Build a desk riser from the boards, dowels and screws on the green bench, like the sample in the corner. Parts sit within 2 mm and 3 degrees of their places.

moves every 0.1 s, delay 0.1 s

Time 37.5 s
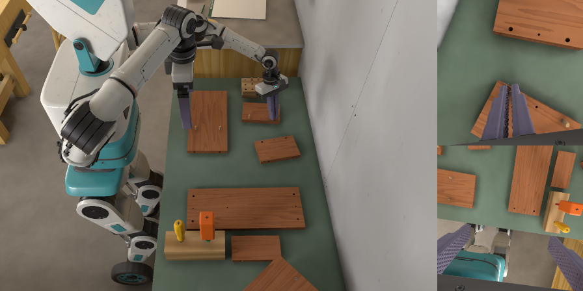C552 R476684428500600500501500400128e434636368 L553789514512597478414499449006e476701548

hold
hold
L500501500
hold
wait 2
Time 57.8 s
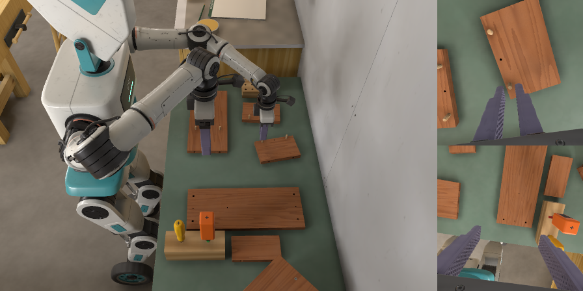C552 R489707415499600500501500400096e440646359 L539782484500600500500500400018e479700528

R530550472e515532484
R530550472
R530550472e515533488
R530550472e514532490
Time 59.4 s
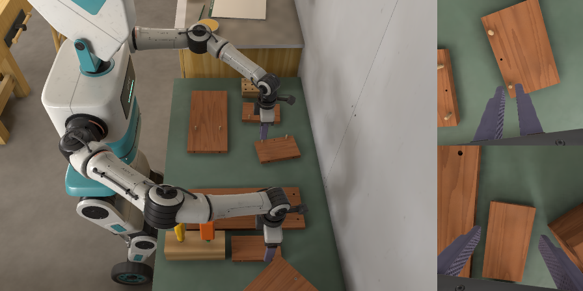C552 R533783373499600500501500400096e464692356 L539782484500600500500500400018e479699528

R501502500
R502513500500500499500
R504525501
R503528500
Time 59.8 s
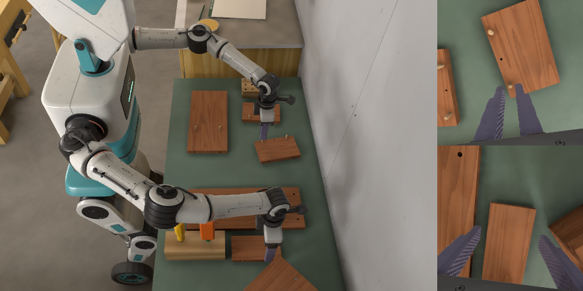C552 R534785373500600500501500400096e465693356 L539782484500600500500500400018e479699528

R501524500
R500514500
hold
hold
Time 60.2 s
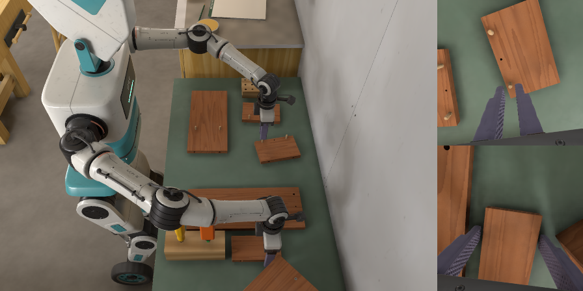C552 R534795373500600500501500400096e466699358 L539782484500600500500500400018e479699528

hold
R500500500500501500460 L500500500500500500526
R500500500500501500460
R500500500500500500460
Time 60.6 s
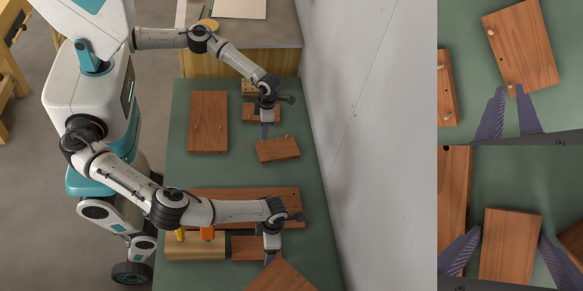C552 R535795373500600500500500400096e466699358 L539782484500600500500500400018e479699528

hold
R500500500500500500460
R500500500500500500490
R500499500500500500490 L500498500499500500500
R500495500500500500490 L496491499495499500500
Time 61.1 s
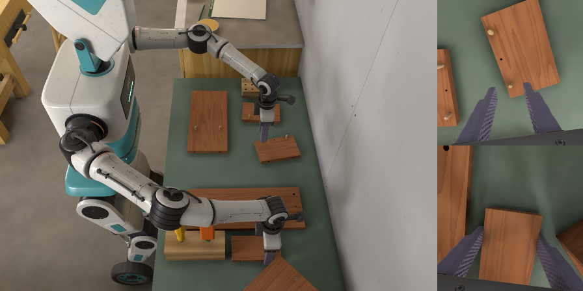C552 R535795373500600500500500400083e466699358 L539782484500600500500500400044e479699528

R500488501 L490480497490499500500
R499476506502500500500e497484497 L483464496483500500500
R498465512504500500500 L477451494477500500500
R496456522508500500500 L474444494473500500500
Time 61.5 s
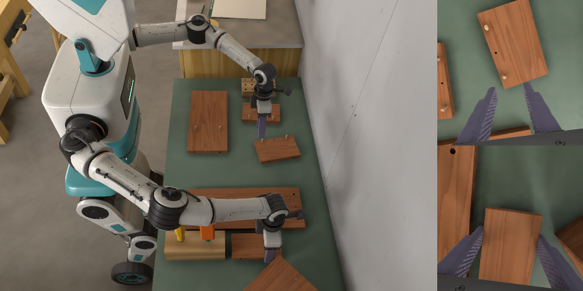C552 R535790374501600501500501400083e466695357 L535773483501599485501485401044e478695542

R495452532511500501500 L473441494472500500500
R495451538513500501500 L474441494473500500500
R494452542514499500500 L475446494474500501500
R493456546514499500500 L481458496480501501500
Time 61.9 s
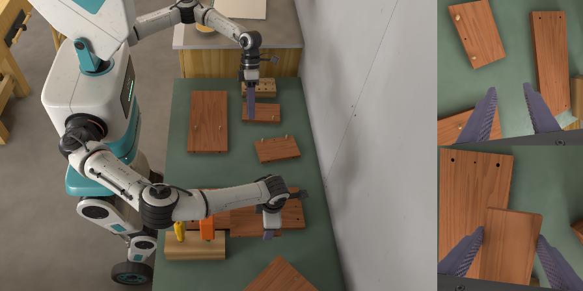C552 R533769387501599516500516401083e462687354 L523747480502585448501448415044e467693567

R492462551514500501500e498490501 L488472498487501501500
R492473557514500501500e502494504 L494487498493500501500
R492483561514499500500e504500505
R491491563514499500500e506504506
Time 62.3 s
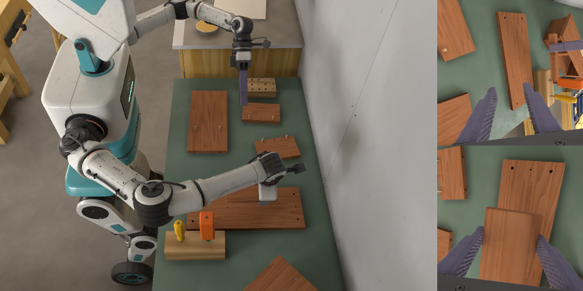C552 R529753409501593536500536407083e461683353 L517734479502572430501430428044e460696575

R490496564514500501500e508507508
R491497566515500501500e510510510
R491498565515500500500e511513511
R491498563514500500500e511511513
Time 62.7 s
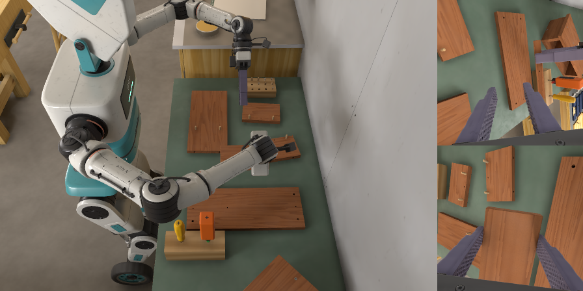C552 R525750442500582558501558418083e466687359 L517734479501572430501430428044e460696575

R491498558513500500500
R494497545510500500500
R496498529507500500500
R498499514
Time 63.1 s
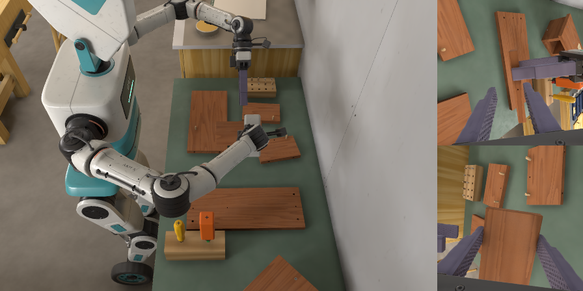C552 R522749463500572569501569428083e469691363 L517734479501572430501430428044e460696575

hold
hold
hold
hold
R500500500 L490502497
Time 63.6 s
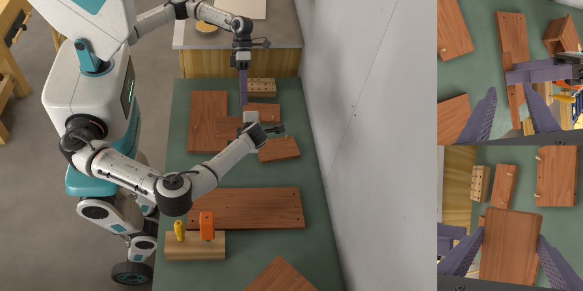C552 R521749466500570572501572430083e470692364 L517734479501572430501430428044e460696575

L482506493500501499500
L487514485
L495522478
L499527473
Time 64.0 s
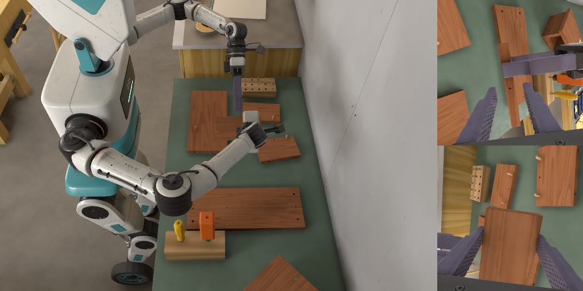C552 R521749467500570572501572430083e470692364 L512739474501572430500430428044e459697576

L500527473e513507484
L500523478e510504487
L500516485e507506490
L500509491e504506494
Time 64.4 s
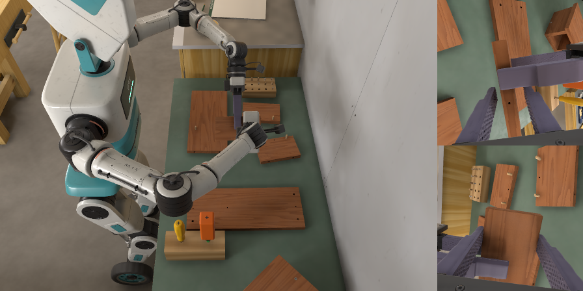C552 R521749467500570572501572430083e470692364 L512749464501572430500430428044e464700570

L500505496e502503497
Le501499499
L500500499
hold
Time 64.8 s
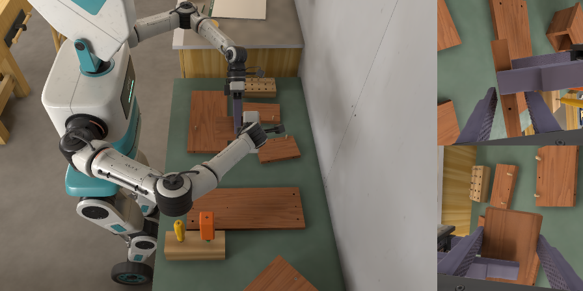C552 R521749467500570572501571430083e470692364 L512751462501572430500430428044e465702569

hold
L500500500500500500460
L500500500500500500460
L500500500500500500460
hold
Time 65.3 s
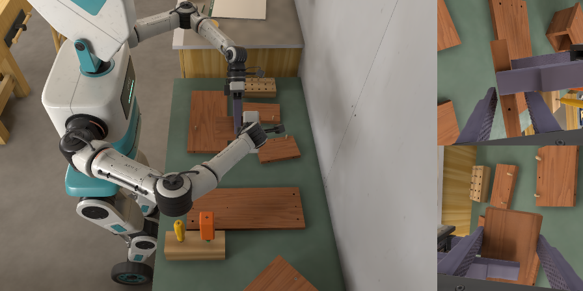C552 R521749467500570572501572430083e470692364 L512751462501572430500430428040e466701569

L500500500500500500471
R500500500
hold
hold
R500500500500500500521
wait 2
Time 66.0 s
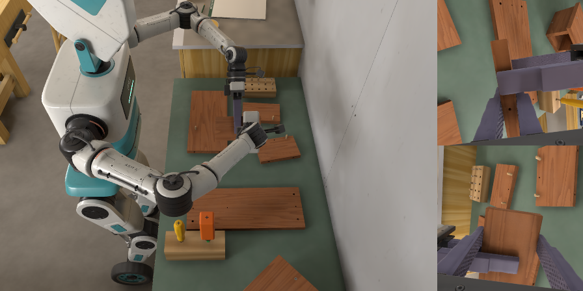C552 R521749466500570572501572430083e470692364 L512751462501572430500430428017e466701569

hold
hold
hold
R500498497
R500493493 L500500501
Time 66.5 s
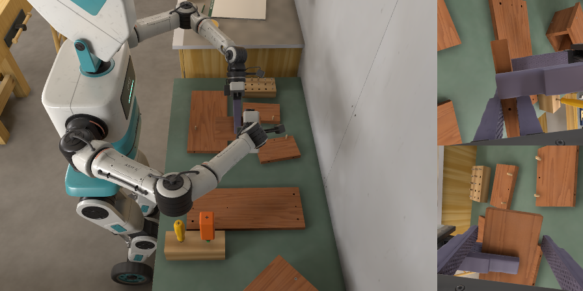C552 R521749466500570572501572430104e470692364 L512751462501572430500430428017e466701569

R500487488 L498503505501500500500
R500484484 L495508511503500500500
R499485485 L488516522509500500500
R499489489 L478525535518501500500
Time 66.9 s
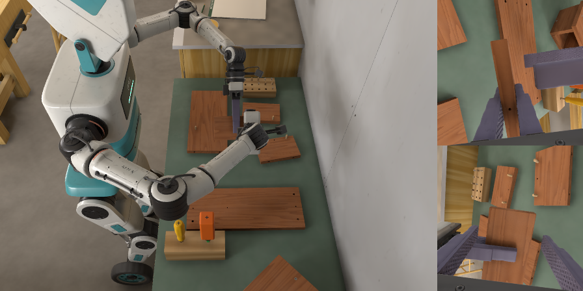C552 R521743461500570572501572430104e468690361 L510754465501574433500433426017e465701570

R500493493 L469530543525501500500
L464531548528501501500
R500499499 L463531550529501501500
L464529550529501501500
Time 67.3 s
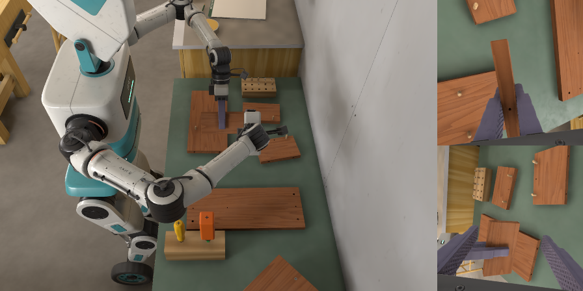C552 R521741458500570572501572430104e466689359 L495769487501595470499470405017e461693574

L469524542526501501500
L478517530519500501500e507491490
L487510518511500500500
L494503507
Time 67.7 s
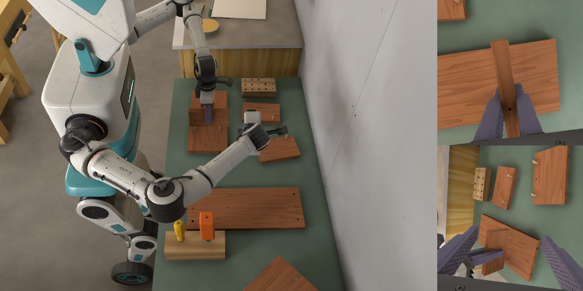C552 R521741458500570572501572430104e466689359 L485777501500600498499498400017e463690572

hold
L500499500501500501500
hold
hold
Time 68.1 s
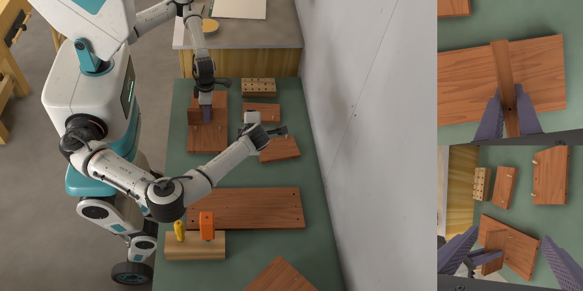C552 R521741458500570572501572430104e466689359 L484777502500600500498500400017e463690571

L499504500
L498507500499500500500
L498507500
L499506500
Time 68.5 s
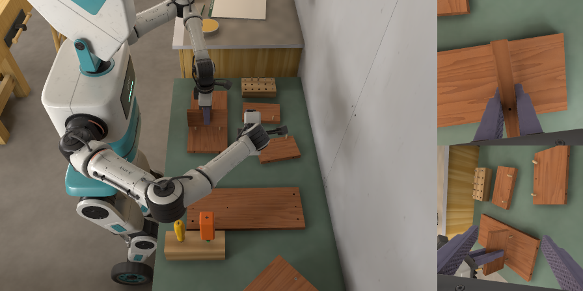C552 R521741458500570572501572430104e466689359 L484779502500600500498500400017e463691571

L499506500
L500507499
L500508499
L499509500
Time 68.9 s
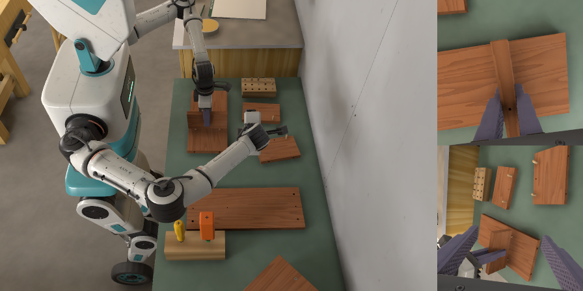C552 R521741458500570572501572430104e466689359 L484782502500600500498500400017e463692571

L499509500
hold
hold
L499511500
L499514500
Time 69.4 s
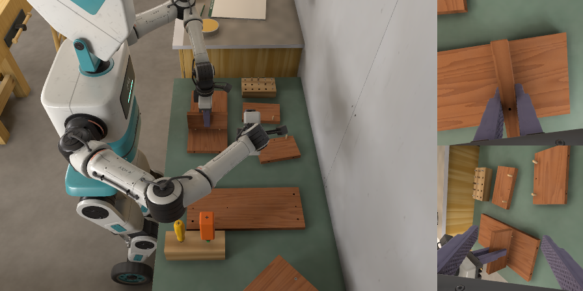C552 R521741458500570572501572430104e466689359 L484783502500600500498500400017e464693571

L499516500
L499517501
L499517501
L499515501
